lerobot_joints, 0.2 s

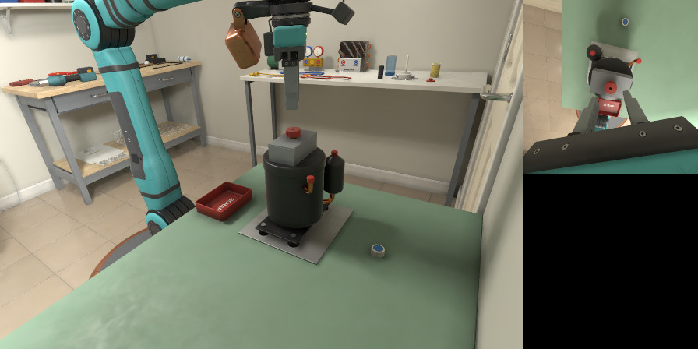R joints 21 -13 100 0 93 155, 492 -164 276, 0 0 -100, 7 -100 0, 44. Camera 572 -703 407, -24 86 -46, 97 23 -7
{"j1.pos": 20.8, "j2.pos": -12.6, "j3.pos": 99.9, "j4.pos": 0.0, "j5.pos": 92.7, "j6.pos": 155.2, "grip.pos": 40}

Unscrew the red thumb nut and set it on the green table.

{"j1.pos": 20.7, "j2.pos": -12.9, "j3.pos": 103.4, "j4.pos": 0.0, "j5.pos": 89.5, "j6.pos": 155.2, "grip.pos": 40}
